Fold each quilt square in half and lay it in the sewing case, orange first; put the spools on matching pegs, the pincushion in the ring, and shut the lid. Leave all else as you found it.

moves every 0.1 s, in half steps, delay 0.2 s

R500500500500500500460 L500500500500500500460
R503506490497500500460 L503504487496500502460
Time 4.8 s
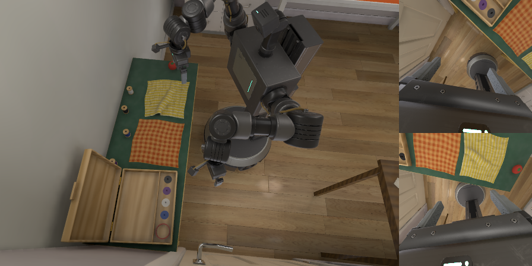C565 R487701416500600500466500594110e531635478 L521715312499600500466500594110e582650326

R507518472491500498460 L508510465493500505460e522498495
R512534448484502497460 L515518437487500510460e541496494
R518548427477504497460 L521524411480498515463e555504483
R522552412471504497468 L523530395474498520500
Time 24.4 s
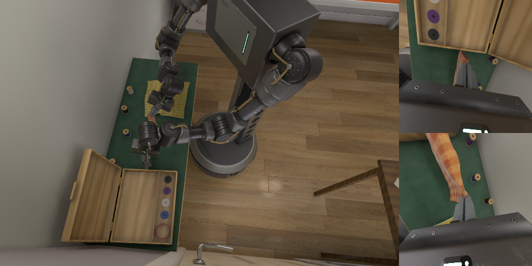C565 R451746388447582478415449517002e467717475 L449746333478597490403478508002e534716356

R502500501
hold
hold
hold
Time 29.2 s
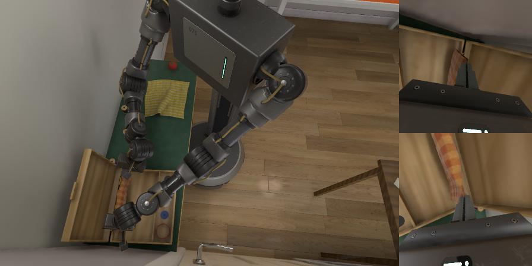C565 R427758317450583476413451509002e435712406 L425757262455588488411455505002e511698316

R562554499510502490500 L561554498505502494500
R561552498510502490500 L561552498505502494500
R561552498509502489500 L560552500505502494500
R560552500509502489500 L561554498505500494500
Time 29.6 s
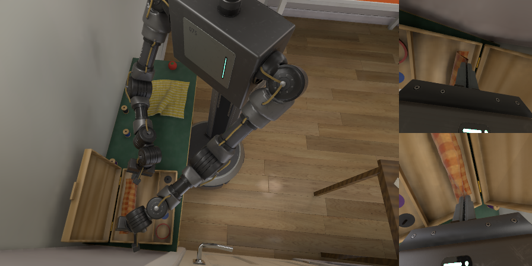C565 R437770317455587481411455507002e443714402 L435769262458590490409458504002e517703315

R560550500508500491500 L558552498505500494500
R552542499508500494500 L551544498504502495500
R541534500508500494513 L540534499503502497513
R521520499504502495500 L523520501
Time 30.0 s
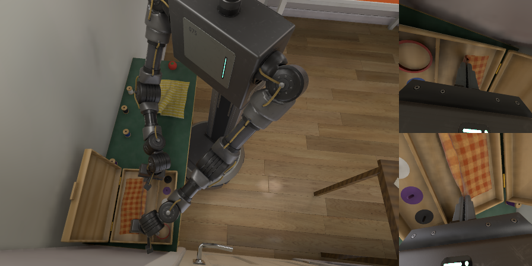C565 R449780316461591487408461506002e453715397 L447780262462592494408462503002e523708315

R507508501500502497500 L509508502501502498500
R500500500498504499500 L500500500498504499500
R502496501 L500494500
R509480502 L506480502
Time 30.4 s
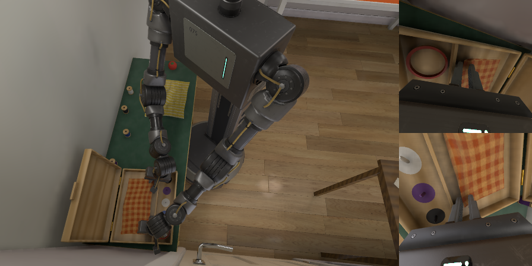C565 R454785316463592491407463505015e458715395 L453785262463593496407463504015e526709315

R516460505 L516460503
R522440511500498500500 L525440507502498501500e523528529
R525432517500496500500 L533432514503496500500
R519442521501492498500 L536442519501492496500
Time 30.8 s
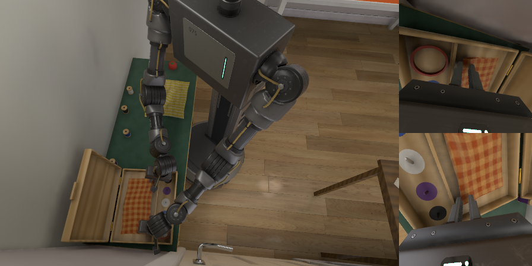C565 R456781316463593491407464506015e458715396 L454781262463593495407464506015e527711317

R514458524502488494500 L537458525502490491500
R509466533503482487500 L542466537504484485500
R507468539503478484500 L549468548505480484500
R504474537501480486500 L547474546504480485500
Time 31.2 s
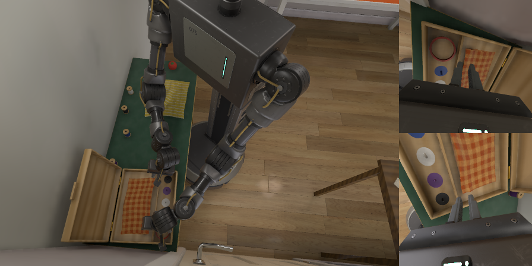C565 R460770320466593489406466501015e457718401 L461769265466594494406466501015e531717325

R502482530502486491500 L537482538503484487500
R502492517 L519492521
R501498506501498498500
R498502499
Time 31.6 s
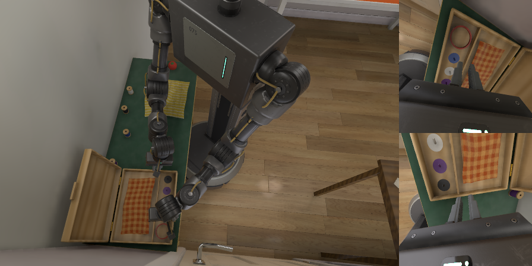C565 R461764327476596486404475489015e461723410 L469764273476597493404475488015e535721332

hold
hold
B499500497
B497500490
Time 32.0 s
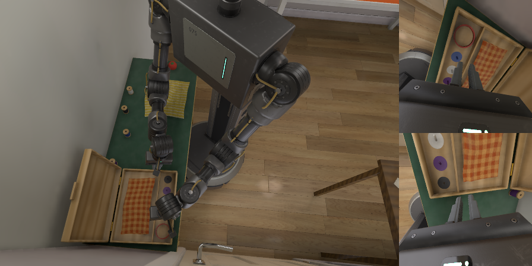C565 R461764328477596487404476488015e461724411 L470764274477597493404477487015e535722333

B494500478
B491500466
R499498504 L497498503 B489500454
B486501445
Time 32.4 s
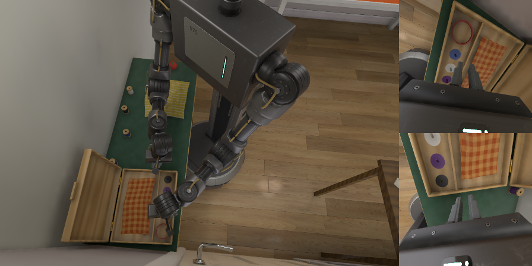C565 R459764331477596488404475491015e462724414 L467764277477597494403477490015e534722334

R499500504 L497498503 B484501437
B482501432
B481501428
B479501423
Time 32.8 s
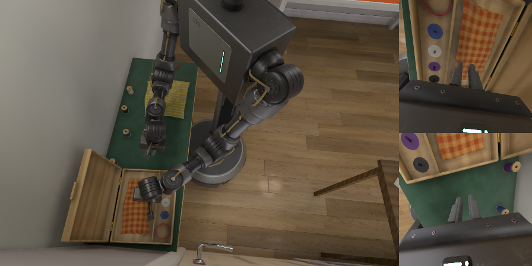C565 R451764348475596491403476506015e468724430 L450764294476597498403477505015e525721339

B479502421
B479502421
B480502423
L500500500 B481501429
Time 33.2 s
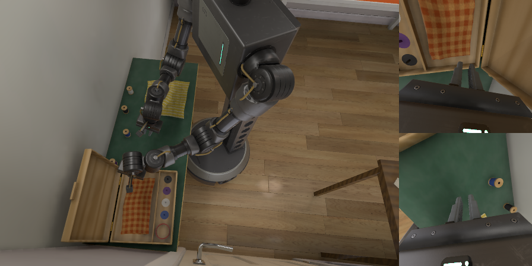C565 R445764375474596497407476528015e480724450 L432764322477597503407477527015e516721349

B483501435
B484501441
B487501448
L501500498 B490501460
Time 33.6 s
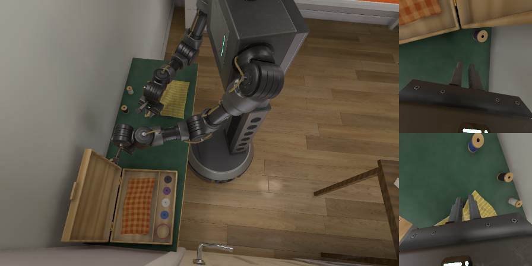C565 R446764401474596503415476547015e495724467 L421764352478597508414477546015e508721360

R498500499 B492501471
B495501482
R498500496 L501500496
hold
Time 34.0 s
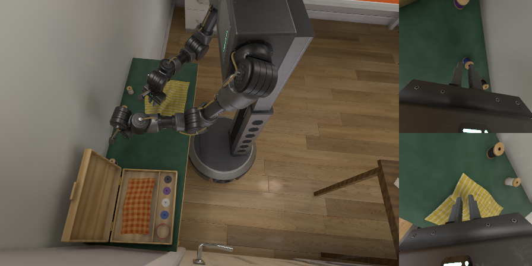C565 R448764416474596506422476558015e506724475 L418764371479597511421477557015e505722368

hold
R500500500
L500500500
hold
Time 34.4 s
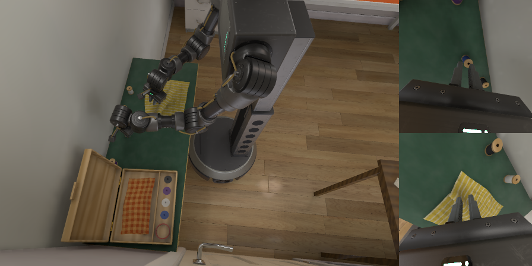C565 R448764417474596507423475558015e507724475 L418764372479597511422477558015e505722368

hold
hold
R500504516497494500530 L510504516498496499530 B500500500
R502508535497488500500 L523508532498490496500
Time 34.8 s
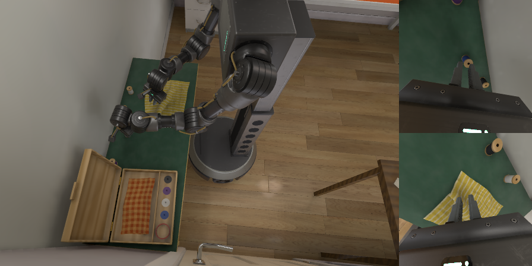C565 R448764417474596507423475558015e507724475 L418764372479597511422477558015e505722368

R506514556496482499500 L539514553497484495500
R510516570494478498500 L551516565496480492500
R514520581495476496500 L560520575496476492500
R517522586499474494500 L566522577498474490500
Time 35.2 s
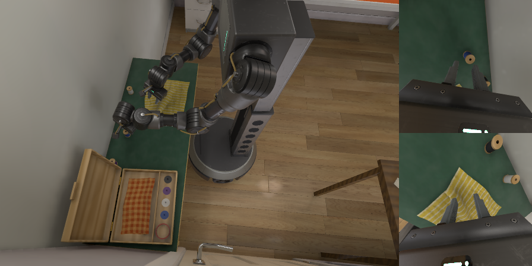C565 R449765423474597503419477553045e511726480 L421765377481598509418479553039e508723368

R520524589502472491500 L572524577498474490500
R525524590504472488500 L576524575497474487500
R529524588507472485500 L578524572497474487500
R532524588508472484500 L579524567499474489500
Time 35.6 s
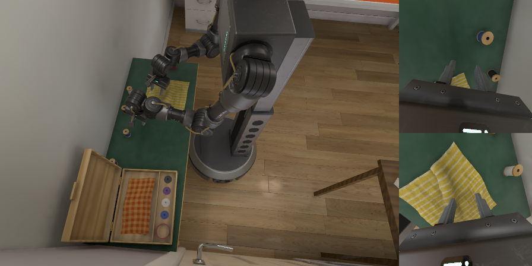C565 R452770440478598497409481538045e525730484 L434770392486599503409486539045e516726368

R531522577507476485500 L571522558500476490500
R528518567506480487500 L563518549500480490500
R525514554506482487500 L554516541499484492500
R522512546506484487500 L547514534499484492500
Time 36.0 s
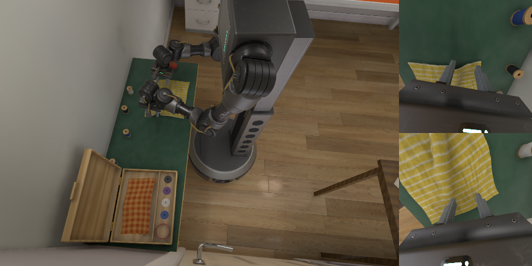C565 R458775457489599497402490520045e535731481 L450774406493600500403493522045e522728369

R519510536504486488500 L540512527501486493500
R516508531505490491500 L532508521501490496500
R510504519502494494500 L520504514500494497500
hold
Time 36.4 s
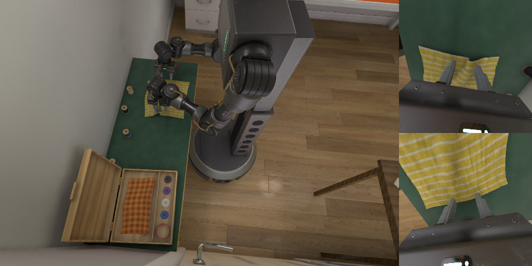C565 R462777466498600500400498508045e538731478 L459777413499600499401499511045e525728371

hold
R498500499
hold
R501512498 L500512500500498500500
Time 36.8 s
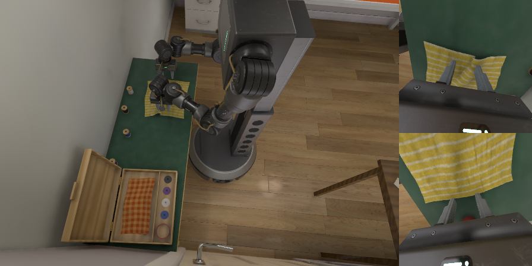C565 R464778469501600501400501505045e538731478 L462778415500600499400500508045e526729371

R500532497 L500532500500494500500
R500546497502498501500 L498546499500492500500
R500544497 L498546499502492501500
R501538498 L500538500
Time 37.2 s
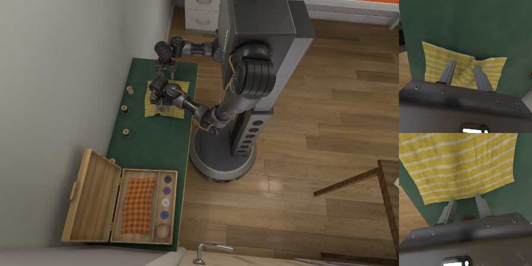C565 R464780468501600501400501505045e538731480 L462781414500600499400500506045e526729371

R501532498 L500532500
R500522500 L500522500
R498510499
R498508499497502500490 L499508502500500497490
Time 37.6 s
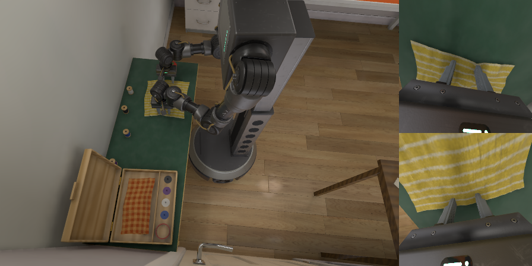C565 R464789468500600502400500505045e537731486 L462788414499600500400499502045e527729372

R498508499497502500490 L499508502501502498490
R498508499500502500490 L499508502500502500490
R497508500500502500490 L500508500500502500490
R499508502500502500490 L500508500498500499490
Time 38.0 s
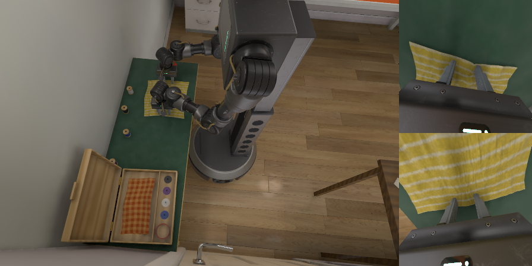C565 R464789468500600501400500505037e537731486 L462789414500600500400500503044e527728373

R499508502500500500490 L500508500500500497490
R499508502500500500490 L503508500500500497490
R499508502500500500490 L503508500500500497490
R500508500500500500490 L504508498498500499491
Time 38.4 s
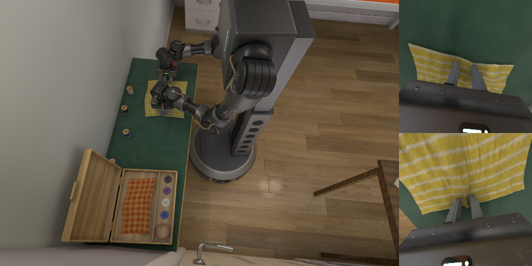C565 R464789468500600501400500506020e537731486 L461789414499600500400499503026e526728373

R500508500502500501494 L504508498498502499492
R500508500502500501495 L507508498500502497495
R502508501501500498500
hold
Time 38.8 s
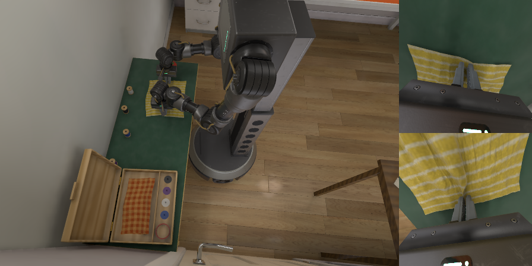C565 R464789468499600501400499506004e537731486 L461789415498600500400498503009e526729372

hold
R502488501499500507500 L506488499500500500500
R502464501499500514500 L506464499499500504500
R500434500499498523495 L501434498500500510500
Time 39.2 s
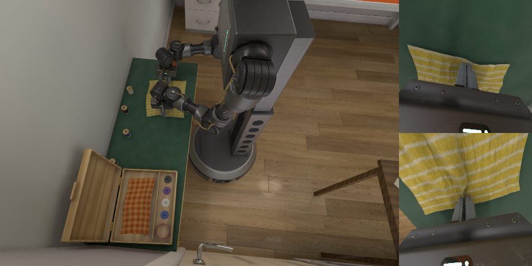C565 R464789468500600501400500506004e537731486 L461789415499600500400499504001e527729372

R498416496498498527500 L501418496500500513500
R494410492496498530500 L495410493500500513500
R485410490498496532500 L490408490500500513500e489498476
R474410484496494533500 L481408485501498514500e482496478
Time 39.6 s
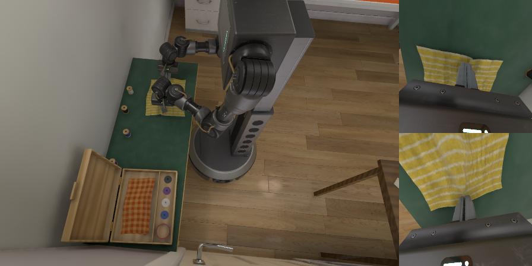C565 R464778468486599500401486505002e544732487 L462778414493600500400493504000e527729367

R467410481496494533500 L476412478500494516500e476496475
R462414474495492535500 L472416474500494516500e467492473
R457420470496492533500 L471422469499494514500e466490475
R462438474497494526500 L475440474498494512500
